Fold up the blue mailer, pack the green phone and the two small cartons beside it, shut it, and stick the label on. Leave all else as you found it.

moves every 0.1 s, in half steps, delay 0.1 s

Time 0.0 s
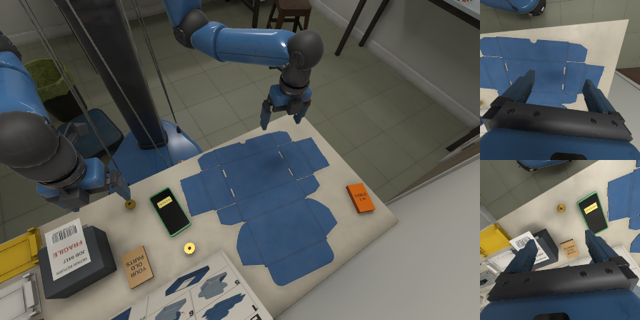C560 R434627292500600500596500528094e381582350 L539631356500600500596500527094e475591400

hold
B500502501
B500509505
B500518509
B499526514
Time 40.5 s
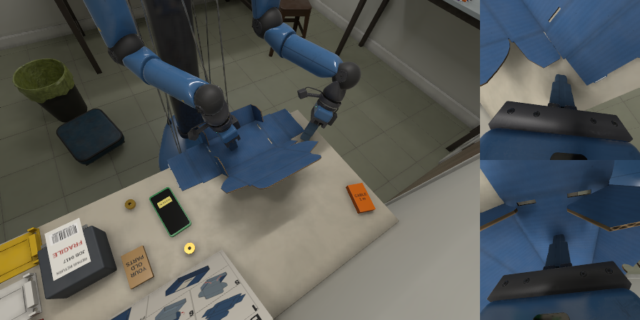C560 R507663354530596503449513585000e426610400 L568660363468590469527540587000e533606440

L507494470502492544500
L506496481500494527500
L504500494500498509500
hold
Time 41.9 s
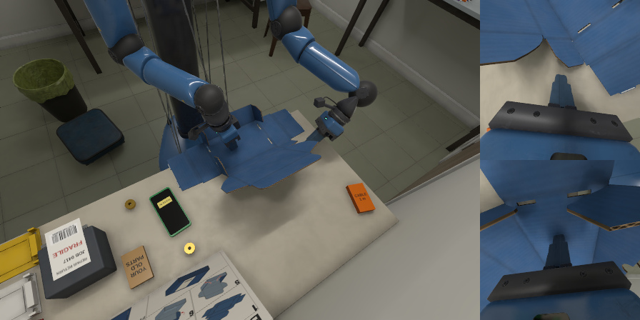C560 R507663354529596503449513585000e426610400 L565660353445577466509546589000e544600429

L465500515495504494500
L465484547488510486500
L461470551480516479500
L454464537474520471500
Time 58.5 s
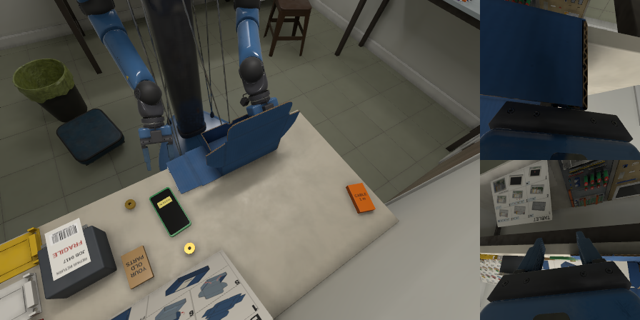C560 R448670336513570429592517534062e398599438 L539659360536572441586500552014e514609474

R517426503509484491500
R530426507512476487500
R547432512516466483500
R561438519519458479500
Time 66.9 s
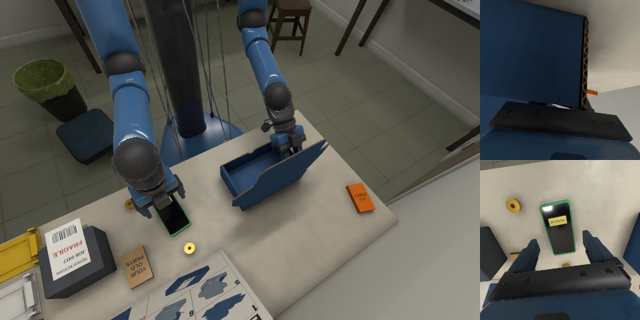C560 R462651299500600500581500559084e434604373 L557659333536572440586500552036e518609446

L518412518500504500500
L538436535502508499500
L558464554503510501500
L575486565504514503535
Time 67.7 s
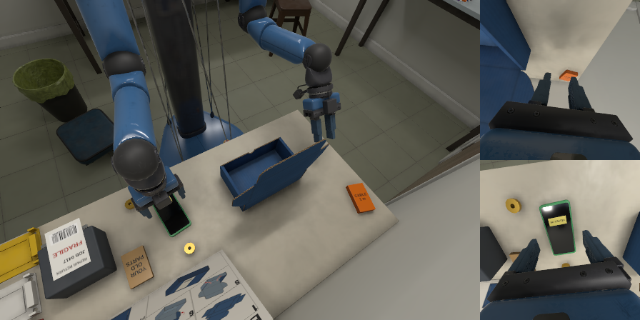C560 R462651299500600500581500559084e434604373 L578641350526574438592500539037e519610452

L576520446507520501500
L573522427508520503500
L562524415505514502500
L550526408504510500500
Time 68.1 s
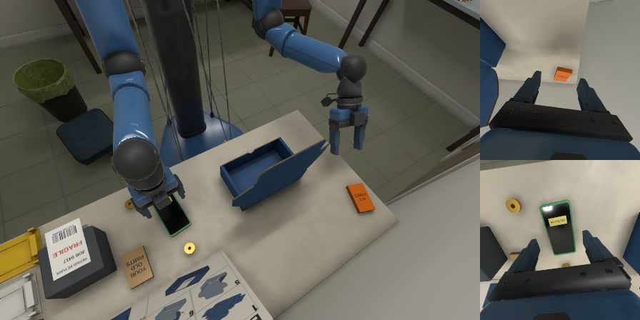C560 R462651299500600500581500558084e434604373 L593644342517577439596500526071e534605437

L535526409
L523520417
L511512450
hold
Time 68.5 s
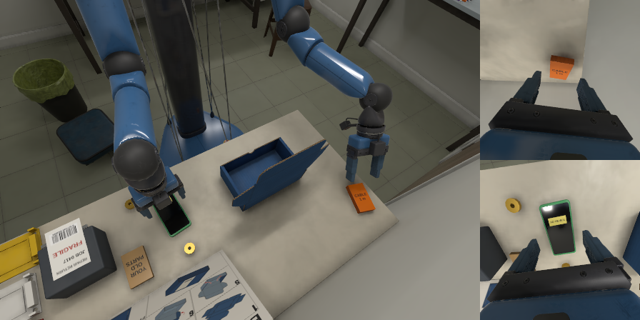C560 R462651299500600500581500559084e434604373 L604651321512579440598500520071e548593418

hold
hold
hold
hold
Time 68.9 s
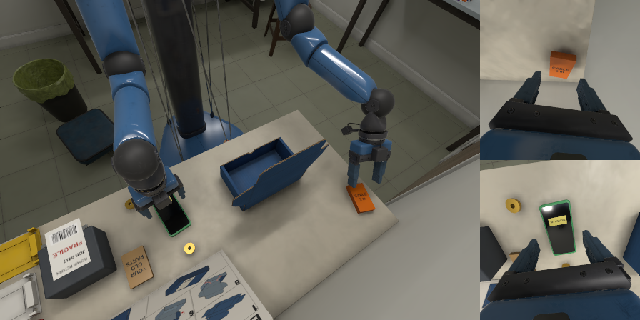C560 R462651299500600500581500559084e434604373 L604651319512579440598500520071e548592416

hold
L499500503
hold
L499498503
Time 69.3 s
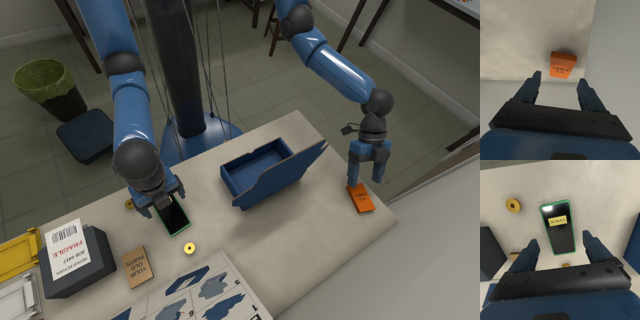C560 R462651299500600500581500559084e434604373 L604651319513579440598500520071e548592416

hold
hold
R500530500 L502516490
R502560499500498500500 L504532480
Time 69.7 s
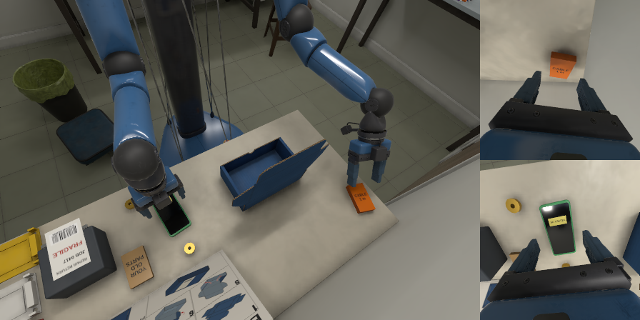C560 R462651299500600500581500559084e434604373 L604651319513579440598500520071e548592417

R502564499 L503538479
R502550499500498500500 L503538483
R500528500 L502534490
L500524496
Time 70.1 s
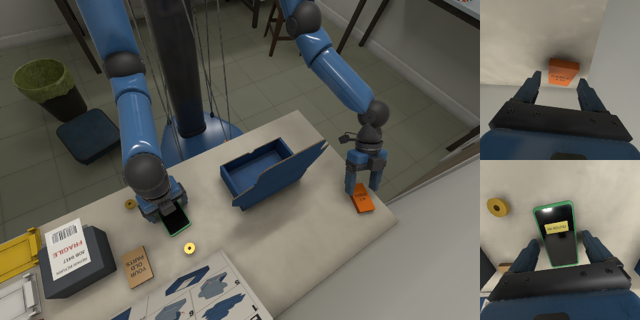C560 R462664299500600500580500559084e434604374 L605659315513579440598500520071e552587411

L500512500
hold
hold
R500500500500500500497 L500500500500500500497
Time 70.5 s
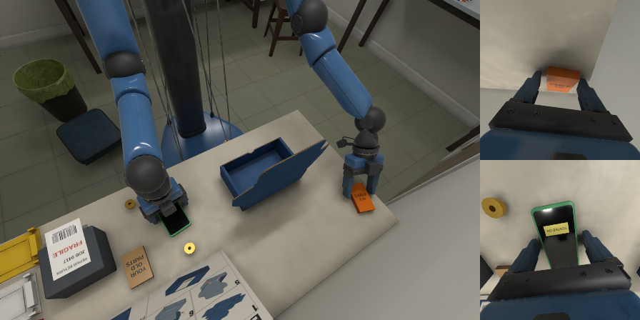C560 R462665299500600500580500560084e434604374 L605662314513579440598500520071e553584408

R500500500500500500496 L500500500500500500496
hold
hold
R500498500500500500497
L500500500500500500497
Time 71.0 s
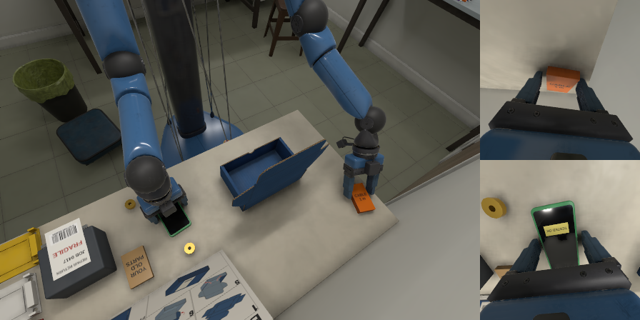C560 R462665299500600500580500560077e434604374 L605662314513579440598500520067e553584408

R500500500500500500497
L500500500500500500497
R500500500500500500497
L500500500500500500497
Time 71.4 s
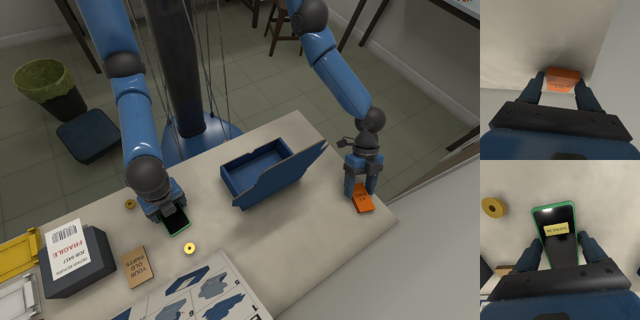C560 R462665299500600500580500560071e434604374 L605662314512579440598500520062e554584408

R499498503500500500497
L500500500500500500497
R500500500500500500497
L500500500500500500497
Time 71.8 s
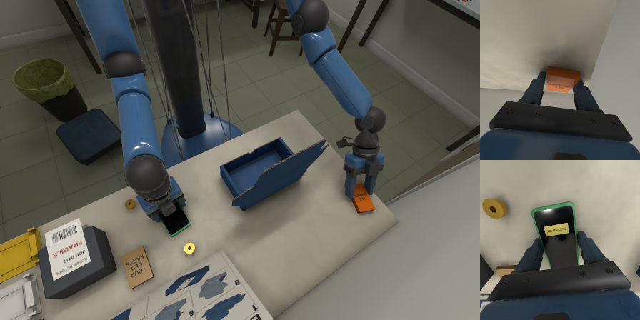C560 R462664299500600500580500560066e434604374 L605663314512579440598500520056e554584408

R500500500500500500497
R500500500 L500500500500500500497
hold
R500500500500500500496
R500496500500500500508 L500496500
R500478500 L499480503
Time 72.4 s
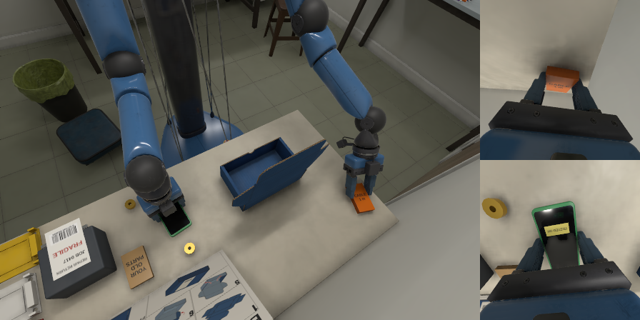C560 R462664299500600500580500560066e434604374 L605662314512579440598500520051e554584408

R500458500 L498460505
R500448500 L497450517
R499450503 L495448525
R499468503 L496468518
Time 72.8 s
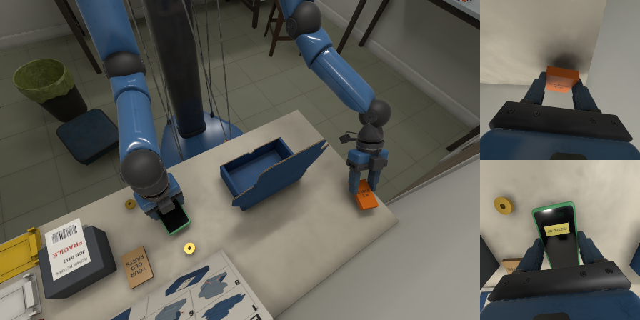C560 R462657299500600500580500560066e434604374 L605655316512579440598500520051e550589413

hold
L502500499
hold
hold
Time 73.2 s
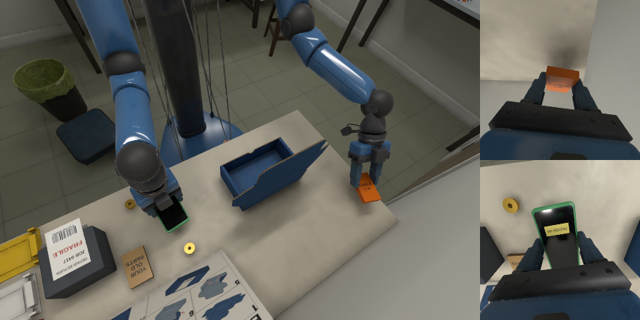C560 R462653299500600500580500560066e434604373 L604651318512579440598500520051e549592416

hold
hold
hold
R500498500
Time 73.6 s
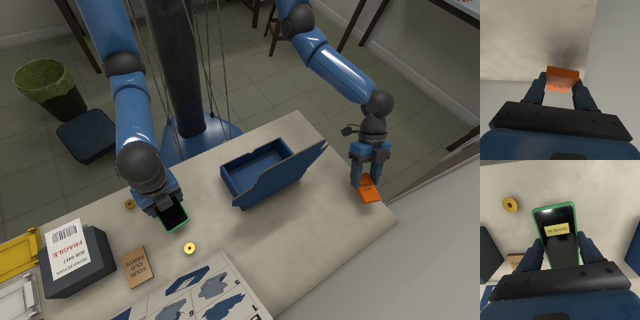C560 R462653299500600500580500560066e434604373 L604651318512579440598500520051e549592416

L500498500
R498496501
hold
hold
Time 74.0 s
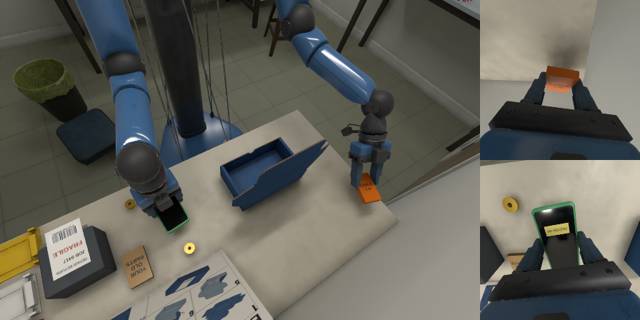C560 R462653299500600500580500560066e434604373 L604651318512579440598500520051e549592416

hold
R523464511489478496500 L492490529500498500500
R548432520480454492500 L485480555500496500500
R560440530484442495500 L484478566500496500500
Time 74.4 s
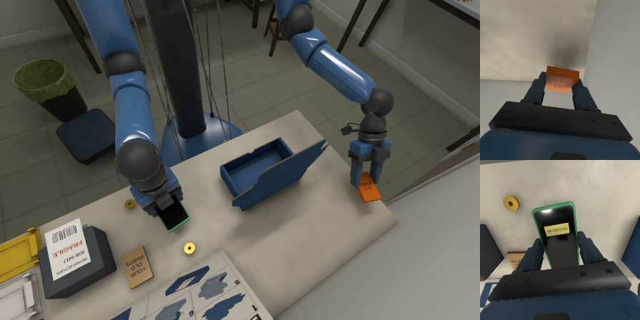C560 R464650299501600497576501565066e434605375 L604650320513579440598500521051e547594418

R564462533489434501500 L483478564498496501500
R565482532493430504500 L479480560500496500500
R568492528496426506500 L475482557500494500500
R568496528497426508500 L471484553500492500500
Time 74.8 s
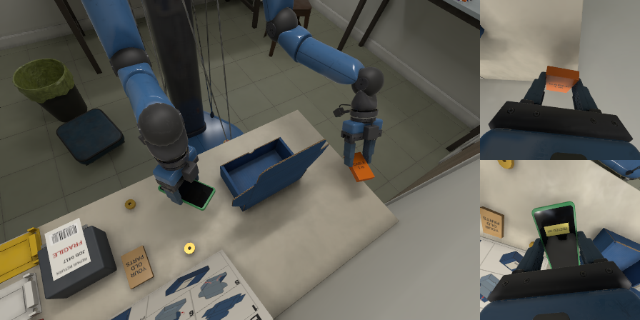C560 R478641307506599489536508593066e436606379 L600646334515579440597500524051e539602430

R570496532496428506500 L467486550500492500500
R574496537498438505500 L463486550500490500500
R582496539501450506500 L458488550500488500500
R588498541504462507500 L454488546500488500500
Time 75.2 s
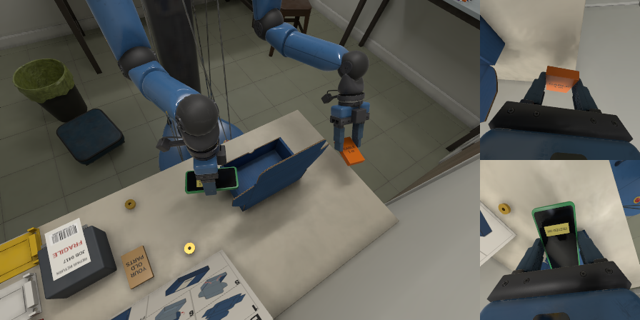C560 R491641312506599490489511599066e442604379 L594643344518579441596500529051e530607441

R591500544505472506500 L453490544500488500500
R594500545507476505500 L454490543500488500500
R591502544509478504500 L454490541500486500500
R579516537506480504500 L450492530500488500500
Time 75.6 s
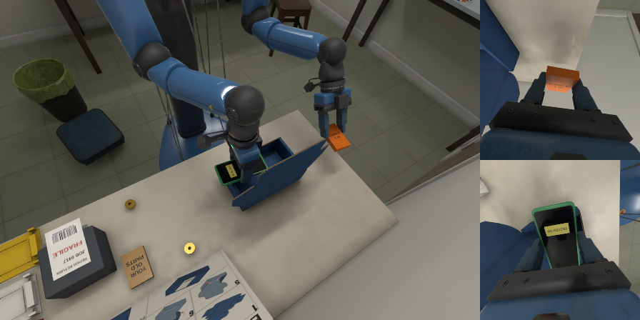C560 R514641323502600495459505591066e453600377 L582640356525579444592500540051e520609452

R563534527505484502500 L447494515500490500500
R538562512503492501500 L445498497500490500500
R516584501 L446500482500490500500
R504584496500500500500 L455502478500492500500
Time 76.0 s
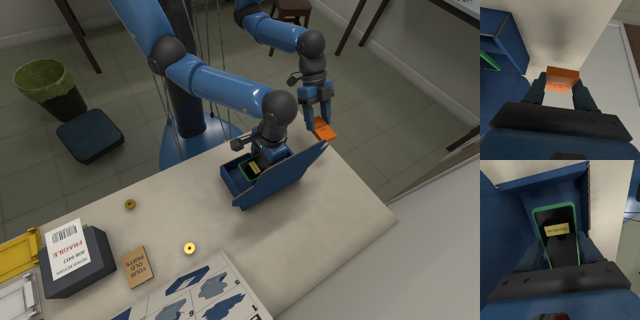C560 R528649329500600499449500586066e463596375 L571639360530579446588500548051e515610459

R502570495502500499512 L469500482
R500540496499500498500 L485500492501498502500
R499512498
L500498500498500501500
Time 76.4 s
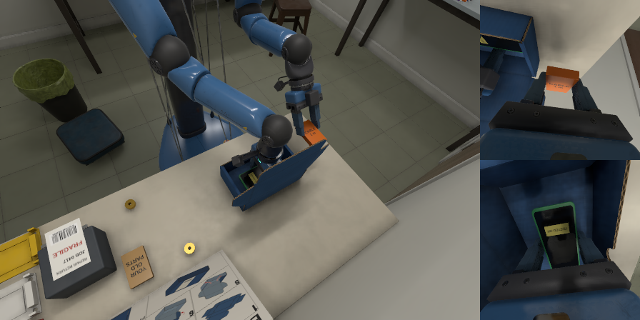C560 R529664328500600500448500586066e464594374 L564639356532579448586500552051e515610459

hold
hold
R497490499
R498446501
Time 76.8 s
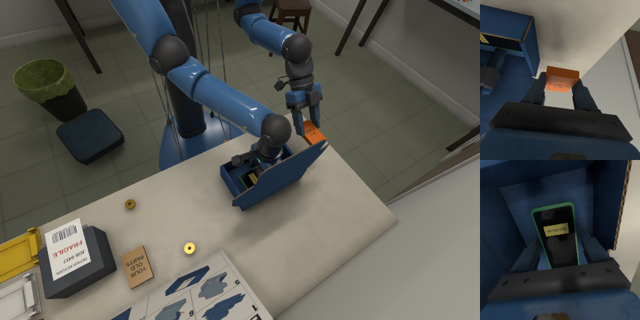C560 R529664328500600499448501586078e464595374 L564639356532579447586500552051e515610459

R496404504 L498500501
R477400498499508498500
R453422488498518496500
R427454470495528494500
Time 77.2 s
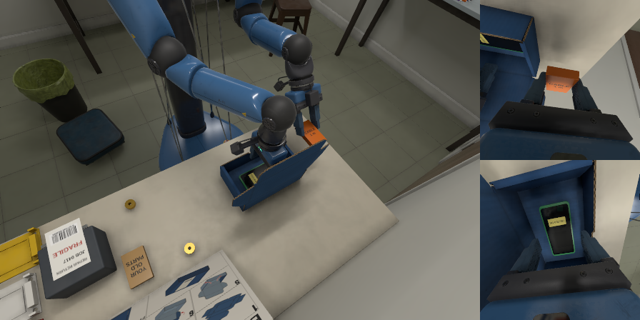C560 R527648328501600499450502587078e461596375 L564639356531579447586500552051e515610459

R402484455494538492497 L496498496
R389498448494544492500 L476500483
R388498447493546490500 L453500470
R396498436494552492497 L444500465
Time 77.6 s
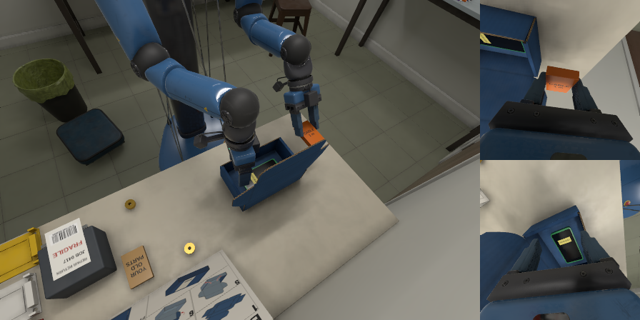C560 R507641319506600493475508597075e448602378 L561639354531579447586500552051e515610458

R406500424497556495500 L444500463
R418500412502560495500 L447500462
R425498404504562494500 L448502459
R427498400504564496500 L447504457
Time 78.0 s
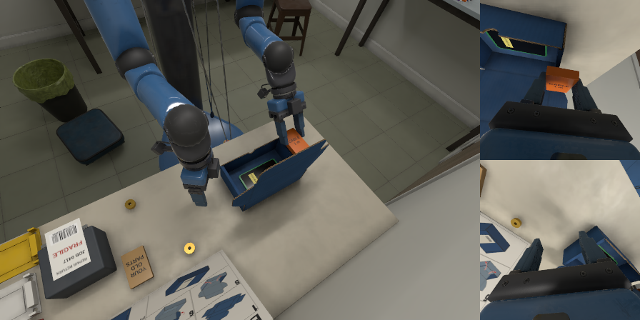C560 R486641303508599489518510598072e440604375 L549639346532579447586500552051e516610454

R426498401504564496500 L448504459
R426496403504564496500 L454504463
R426498403504564496500 L462502470
R426504407504558496500 L478500482
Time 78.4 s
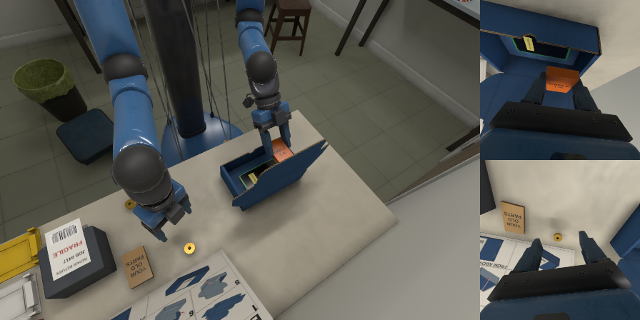C560 R470641281507599489562504578072e438598361 L538640337532579447586500552051e516609446

R428516415505550497500
R434538435505532502500
R443554457506512504500
R466540481504502503500
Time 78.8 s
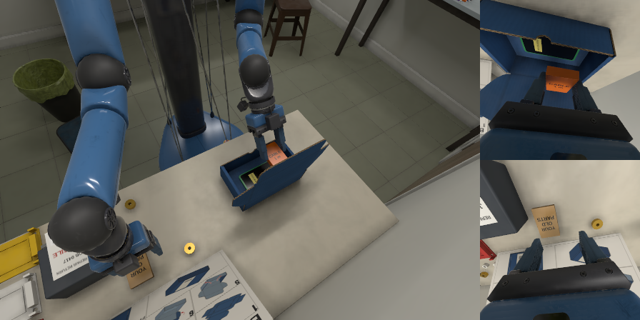C560 R454645263505600492587500550072e435588346 L535641335532579447586500552051e515609444

hold
R501500502
hold
hold
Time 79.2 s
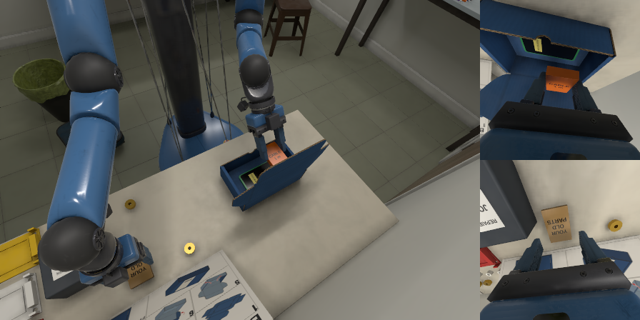C560 R449651260504600494587500549072e433586343 L535641335532579447586500552051e515609444

hold
R501500497
hold
hold
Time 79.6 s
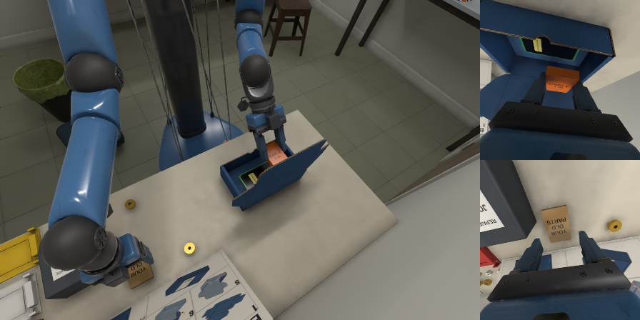C560 R450651260503600493587500549072e434586342 L535641335531579447586500552051e515609444

hold
R499520498500500500497 L504528494
R500542496 L507556487
R500548496 L508566489
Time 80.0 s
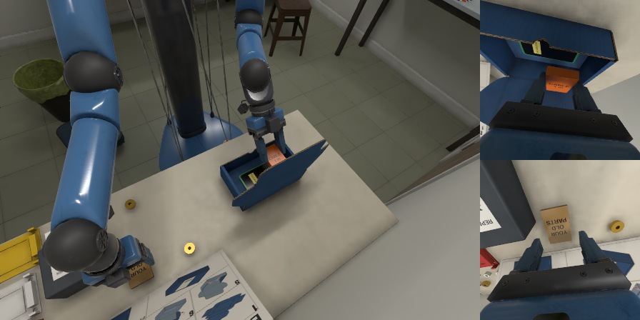C560 R450654260503600494587500549071e434585342 L536645334531579447586500552051e515609444

R501544497 L506564495
R499536498 L502552499
R500526500 L500536500
R500512500 L498518501
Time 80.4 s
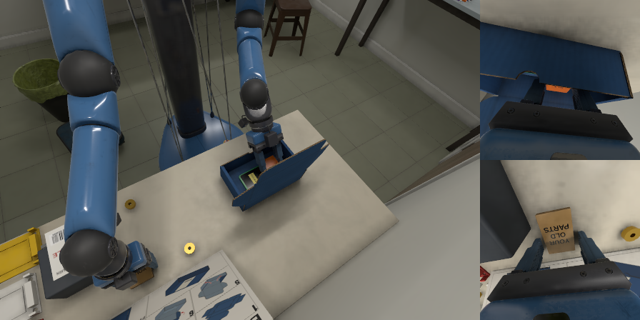C560 R450663259503600494587500549069e434582339 L537658332532579447586500552051e516609443

hold
hold
R499500503500500500497 L500500500500500500512
R499500503500500500496
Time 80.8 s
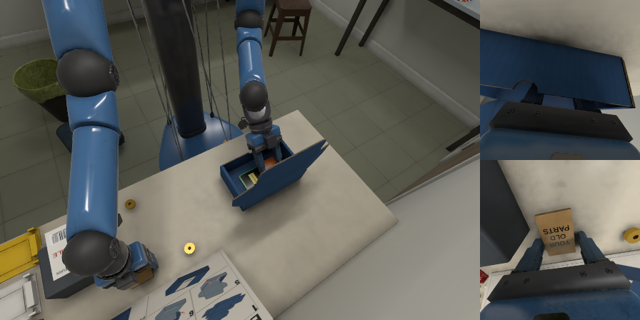C560 R450664259503600493587500549069e434581338 L537659332532579447586500552051e516609443

hold
L501498502
hold
R500500500500500500497
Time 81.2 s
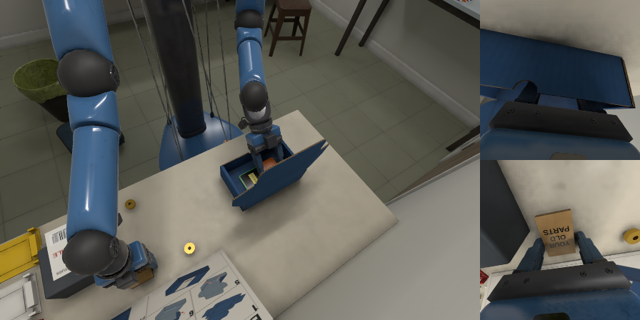C560 R450664259503600493587500549065e434581338 L537659332532579447586500552063e516609443

hold
R500498500500500500497
hold
R500500500500500500497
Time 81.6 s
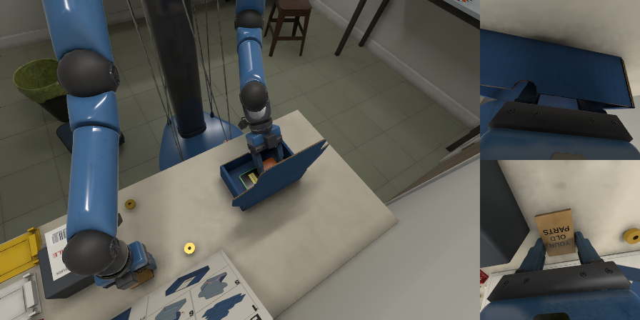C560 R450664259503600493587500549059e434581338 L537659332532579447586500552063e516609443

R500500500
R500500500500500500497
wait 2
R500496500 L500494500
R501478502 L497464504
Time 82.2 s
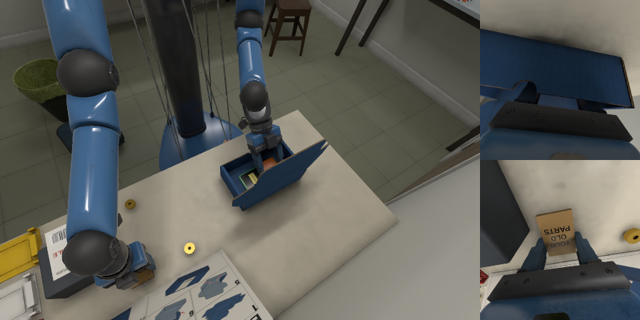C560 R450664259503600493587500549055e434581338 L537659333532579447586500552063e516609443

R504458503 L495432507
R504448504 L494418510
R503450505 L495424512
R501470502 L496454506
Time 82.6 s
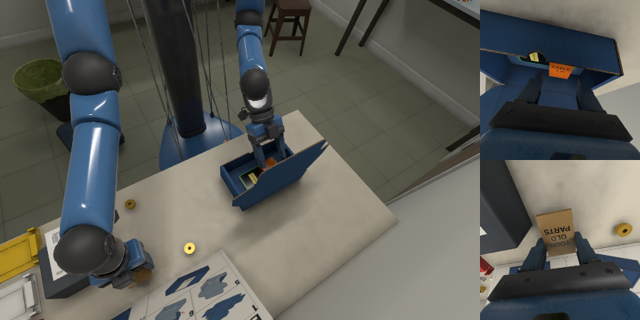C560 R450657259503600493587500549055e434584341 L536647334531579447586500552063e515609444

L498484501
R502500499
hold
R504494504 L507498505
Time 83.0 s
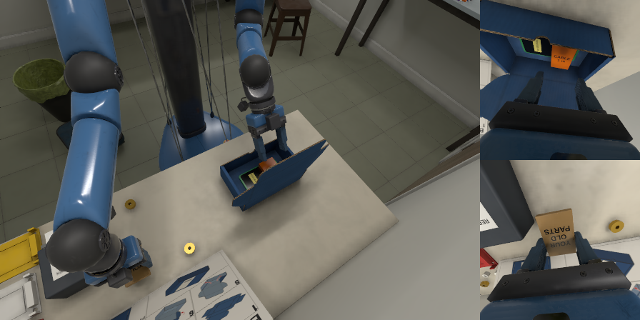C560 R450653260503600493587500549055e434585342 L535641335531579447586500552063e515609444

R525468523496498497500 L540484527497502499500
R549442549493498495500 L579472550494502496500
R564448569494500496500 L600476557490504494500
R569468579 L607486553485506492531
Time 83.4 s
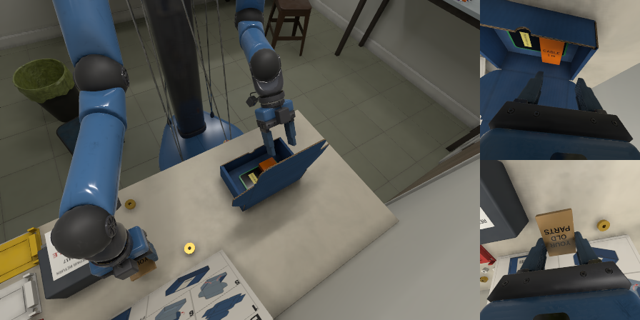C560 R456646265506599491587500550055e435590348 L544638340532577445586500551063e516609450

R571486583 L612492549481506489500
R572496585500498500500 L610494545483506488500
R573500587 L602494543484506490500
R573500587 L590492540485504492500
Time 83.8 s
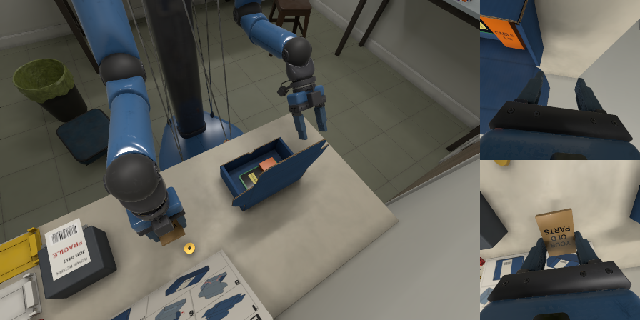C560 R471642283506599489586501550055e439598362 L568636351534568435589500546063e514610460

R573498587 L556494526
R573498587 L518498509498500496500
R576498580502498499500
R580500574
